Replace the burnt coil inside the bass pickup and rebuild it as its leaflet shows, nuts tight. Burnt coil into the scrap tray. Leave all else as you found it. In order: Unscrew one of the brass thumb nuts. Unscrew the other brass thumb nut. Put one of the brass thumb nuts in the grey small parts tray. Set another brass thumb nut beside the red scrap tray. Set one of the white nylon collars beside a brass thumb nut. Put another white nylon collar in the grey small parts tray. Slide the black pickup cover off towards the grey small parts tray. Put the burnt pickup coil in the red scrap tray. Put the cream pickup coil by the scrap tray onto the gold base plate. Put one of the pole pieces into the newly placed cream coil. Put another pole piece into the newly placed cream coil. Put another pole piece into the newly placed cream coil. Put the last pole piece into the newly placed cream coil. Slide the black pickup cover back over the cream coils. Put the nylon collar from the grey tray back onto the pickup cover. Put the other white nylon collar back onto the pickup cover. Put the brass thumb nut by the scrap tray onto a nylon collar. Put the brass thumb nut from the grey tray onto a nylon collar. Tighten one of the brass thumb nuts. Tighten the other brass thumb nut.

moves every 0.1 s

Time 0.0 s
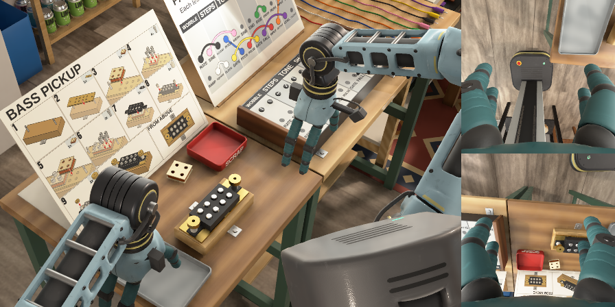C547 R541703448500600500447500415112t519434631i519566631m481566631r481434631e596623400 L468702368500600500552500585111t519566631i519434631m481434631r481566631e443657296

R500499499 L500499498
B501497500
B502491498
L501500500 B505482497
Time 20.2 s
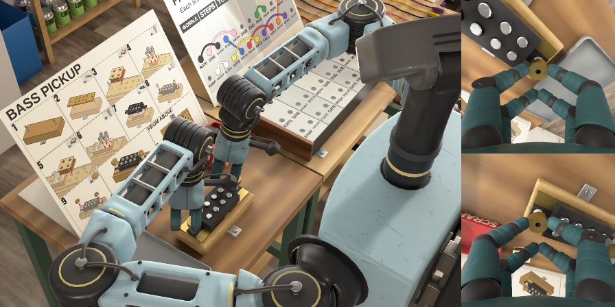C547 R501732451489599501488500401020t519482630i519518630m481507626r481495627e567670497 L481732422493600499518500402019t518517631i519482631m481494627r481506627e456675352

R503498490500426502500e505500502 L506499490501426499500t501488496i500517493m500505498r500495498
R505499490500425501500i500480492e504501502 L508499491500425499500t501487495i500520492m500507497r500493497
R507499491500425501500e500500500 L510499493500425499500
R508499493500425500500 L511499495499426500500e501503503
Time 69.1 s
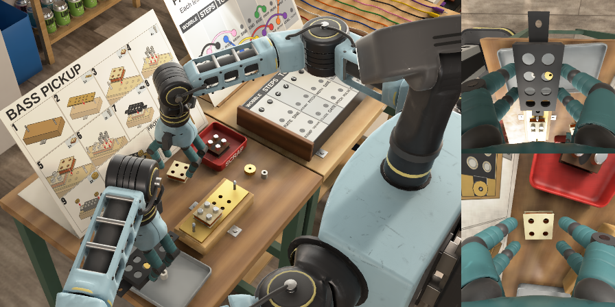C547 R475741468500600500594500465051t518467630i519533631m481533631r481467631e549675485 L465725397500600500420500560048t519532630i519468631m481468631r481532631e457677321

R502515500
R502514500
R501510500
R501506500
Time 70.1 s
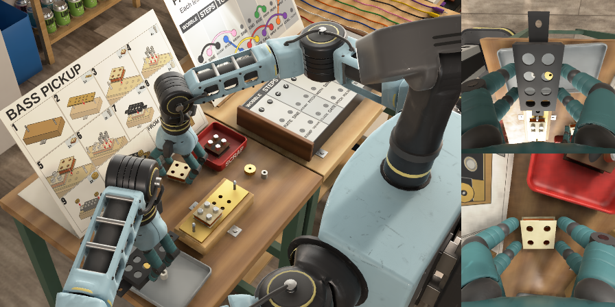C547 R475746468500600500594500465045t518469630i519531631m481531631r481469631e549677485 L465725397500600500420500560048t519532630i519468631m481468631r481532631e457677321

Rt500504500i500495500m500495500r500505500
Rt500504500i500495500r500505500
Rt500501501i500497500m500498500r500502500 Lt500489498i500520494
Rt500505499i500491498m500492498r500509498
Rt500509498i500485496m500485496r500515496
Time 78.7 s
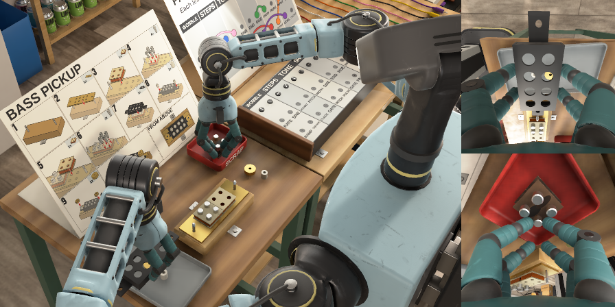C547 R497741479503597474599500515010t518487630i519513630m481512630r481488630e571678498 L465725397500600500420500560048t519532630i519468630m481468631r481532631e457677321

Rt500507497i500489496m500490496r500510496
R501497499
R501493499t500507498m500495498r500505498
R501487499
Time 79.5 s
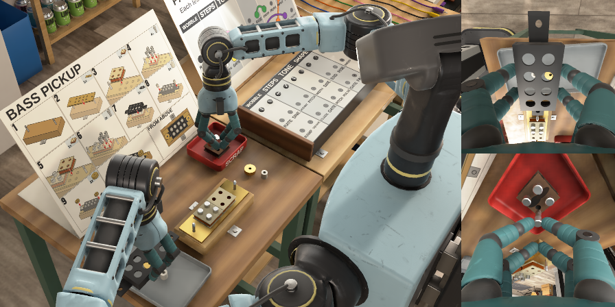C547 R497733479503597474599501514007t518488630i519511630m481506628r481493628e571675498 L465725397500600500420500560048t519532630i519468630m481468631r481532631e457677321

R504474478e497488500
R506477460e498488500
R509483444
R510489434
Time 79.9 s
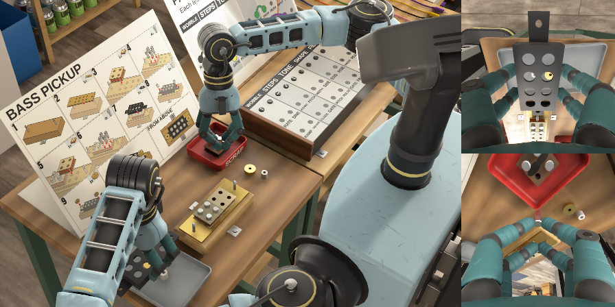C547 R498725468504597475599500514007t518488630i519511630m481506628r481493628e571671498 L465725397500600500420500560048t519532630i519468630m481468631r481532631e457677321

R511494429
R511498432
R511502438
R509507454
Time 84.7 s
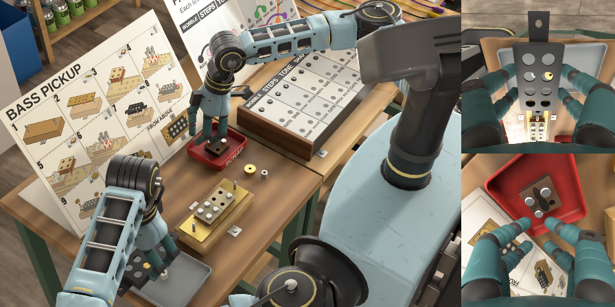C547 R488736485476597490540500408016t518484631i519516631m481515631r481484631e577674500 L465725397500600500420500560048t519532630i519468630m481468631r481532631e457677321

R502503499
R502507499
R502511499
R501513499
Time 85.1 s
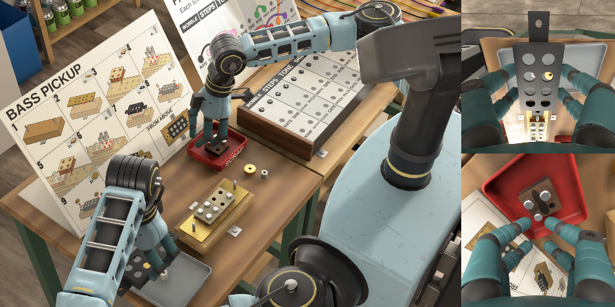C547 R488738484476597490540500408016t518484631i519516631m481515631r481484631e577675500 L465725397500600500420500560048t519532630i519468630m481468631r481532631e457677321

R501510499
hold
hold
hold
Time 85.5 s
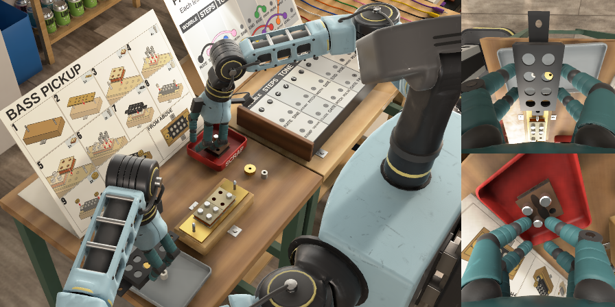C547 R488741484476597490540500408016t518484631i519516631m481515631r481484631e576676500 L465725397500600500420500560048t519532630i519468630m481468631r481532631e457677321

hold
Rt500505500i500496500m500496500r500505499
hold
Rt500504500i500496501r500504500
Rt500502499i500496499m500497499r500504499
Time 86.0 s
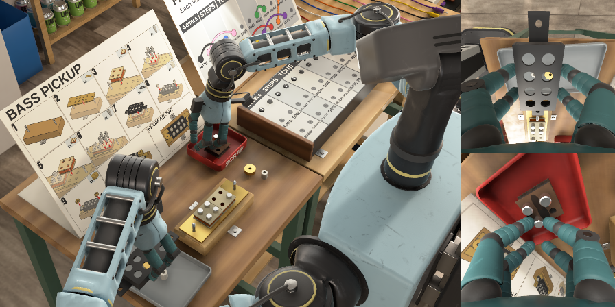C547 R488741484476597490540500408010t518488631i519514632m481512631r481488631e577676500 L465725397500600500420500560048t519532630i519468630m481468631r481532631e457677321

Rt500505497i500491496m500493497r500508496
Rt500507496i500488494m500490496r500511495
R501497500
R501493500
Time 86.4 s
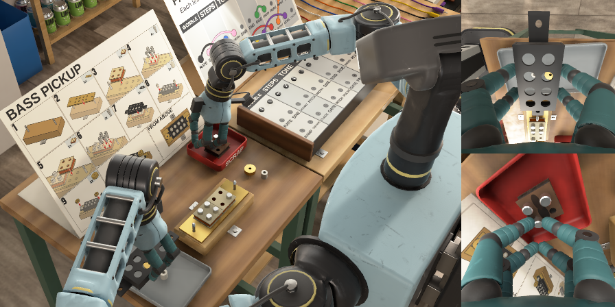C547 R488740484476597490540500408007t518489630i519512630m481507629r481494628e577676500 L465725397500600500420500560048t519532630i519468630m481468631r481532631e457677321

R501487499 Li500519496m500519496r500480495
R501482499
R501478499
R501475500
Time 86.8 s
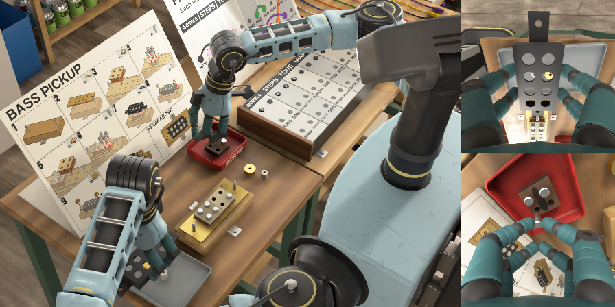C547 R488734484476597490540500408007t518489630i519512630m481507629r481494628e577674500 L465725397500600500420500560048t519532630i519468631m481468631r481532631e457677321

R502475492500502500500
R503474479500505500500
R505478461500509500500
R508483446500510500500
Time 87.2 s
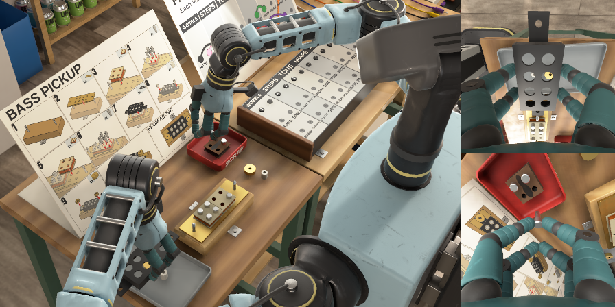C547 R489726476475597492533501406007t518489630i519512630m481507629r481494628e577671500 L465725397500600500420500560048t519532630i519468631m481468631r481532631e457677321

R510489435500511499500
R511494431499511499500e480493495
R510498433499511500500
R509502440499511500500
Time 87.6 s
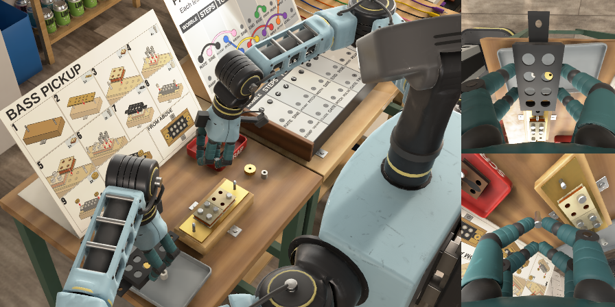C547 R492724453475597495520501402007t518489630i519512630m481507629r481494628e571668499 L465725397500600500420500560048t519532630i519468631m481468631r481532631e457677321

R508507455499509500500
R505511474
R503511489
R502507497
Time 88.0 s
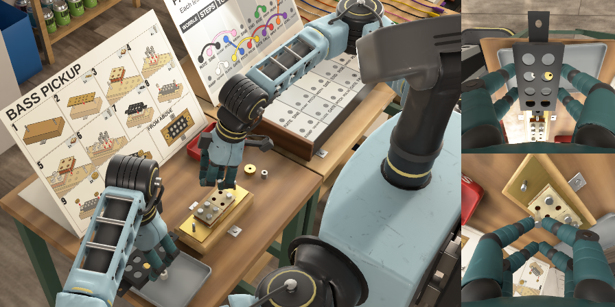C547 R494728444475597496514500401007t518489630i519512630m481507629r481494628e566670496 L465725397500600500420500560048t519532630i519468631m481468631r481532631e457677321

R501503500
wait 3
R502500500
hold
R503501499
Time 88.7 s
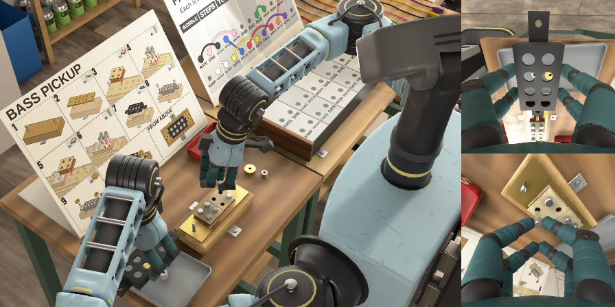C547 R494728444474597496514500401007t518489630i519512630m481507629r481494628e566670496 L465725397500600500420500560048t519532630i519468631m481468631r481532631e457677321

R502501499
R502503499
R501504500
R501505500
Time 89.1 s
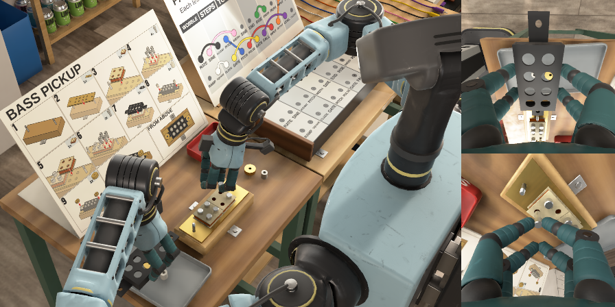C547 R494729444474597496514500401007t518489630i519512630m481507629r481494628e566671496 L465725397500600500420500560048t519532630i519468631m481468631r481532631e457677321

R501506500
R501506500
R501506500
R501506500
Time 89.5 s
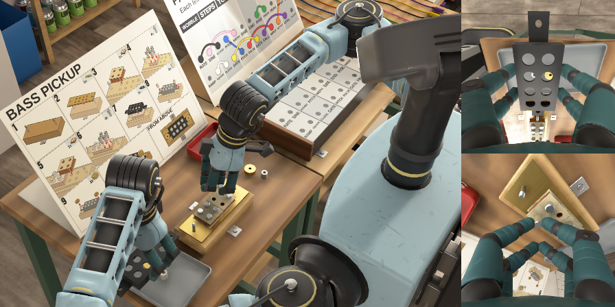C547 R494731444475597496514500401007t518489630i519512630m481507629r481494628e566672496 L465725397500600500420500560048t519532630i519468631m481468631r481532631e457677321

R501506500
hold
R502502499
hold
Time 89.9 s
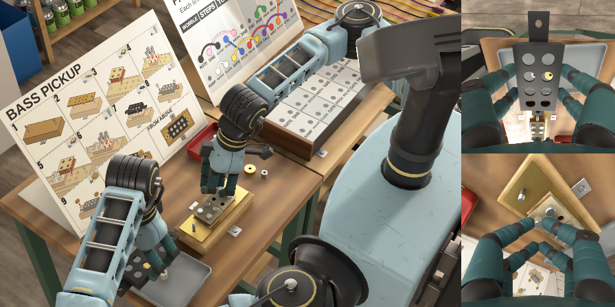C547 R494733444474597496514500401007t518489630i519512630m481507629r481494628e566672496 L465725397500600500420500560048t519532630i519468631m481468631r481532631e457677321

hold
R501500500
hold
hold
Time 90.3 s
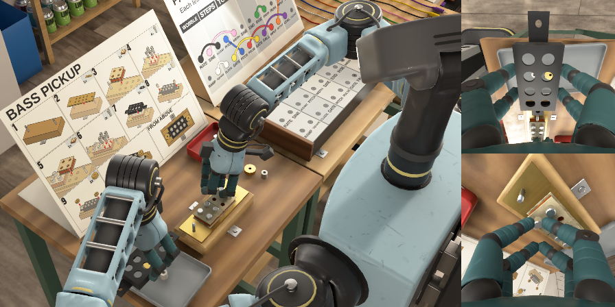C547 R494733444474597496514500401007t518489630i519512630m481507629r481494628e566673496 L465725397500600500420500560048t519532630i519468631m481468631r481532631e457677321

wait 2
Rt500503499i500494498m500497499r500503499
Rt500501500i500501500m500499500r500499500
Rt500498500i500502500m500502500r500498500
R501498500t500498500i500502500m500502500r500498500
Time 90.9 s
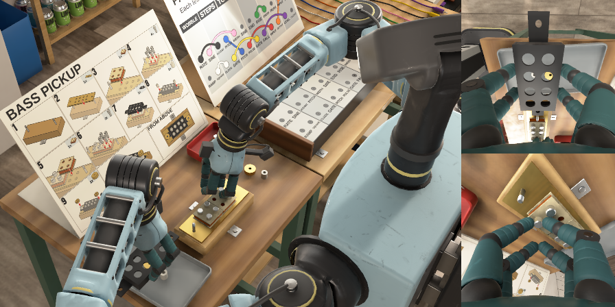C547 R494733444474597496514500401010t518488630i519513630m481508629r481493629e566673496 L465725397500600500420500560048t519532630i519468631m481468631r481532631e457677321

R501492500
R501485503
R501483517500502500500m500504501r500496501
R502486535500503500500t500499500i500501500m500505501r500494501
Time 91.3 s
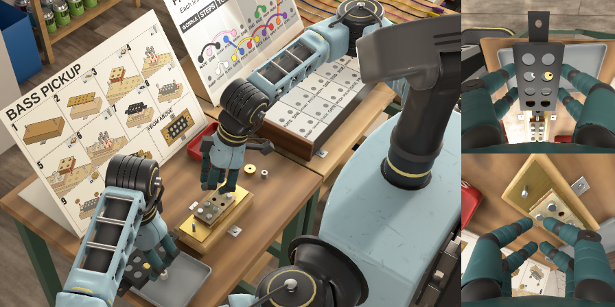C547 R494730446474597496514500401012t518486630i519514630m481510629r481492629e567671497 L465725397500600500420500560048t519532630i519468631m481468631r481532631e457677321

R503492554500505500500t500498501m500505502r500494502
R503497566500505500500i500502501m500504502r500495502
R504502572501505500500m500503501e531499508
R504507573501505500500r500498501e527499506
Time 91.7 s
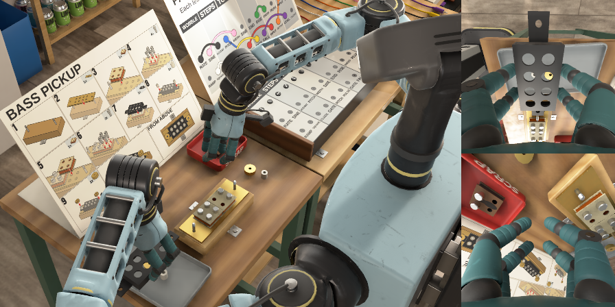C547 R495728467474597497508499400015t518484631i519516631m481515631r481486631e578670500 L465725397500600500420500560048t519532630i519468631m481468631r481532631e457676321

R504514564501505500500
R503519552501505500500r500499500
R502519532501504500500
R501515515
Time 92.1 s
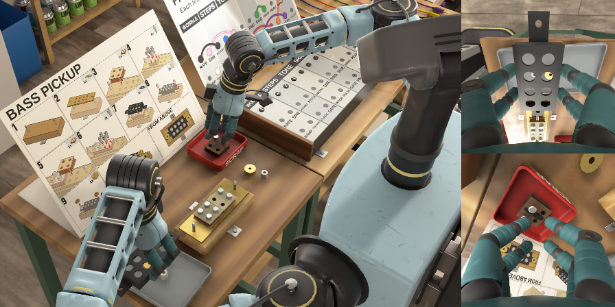C547 R495734486474597499503500400016t518484631i519516631m481516631r481484631e584672502 L465725397500600500420500559048t519532630i519468631m481468631r481532631e457677321

R501509503
hold
hold
hold
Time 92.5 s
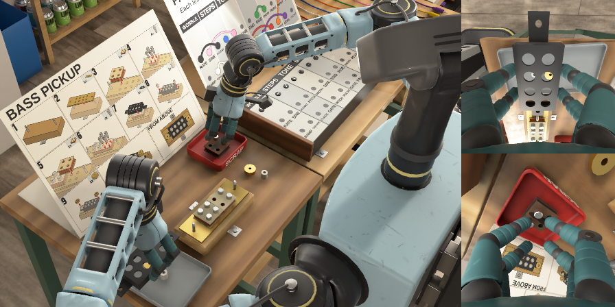C547 R495736487474597500502500400016t518484631i519516631m481516631r481484631e584673502 L465725397500600500420500560048t519532630i519468631m481468631r481532631e457677321

R501502499
R501506499
R501511499
R501513499
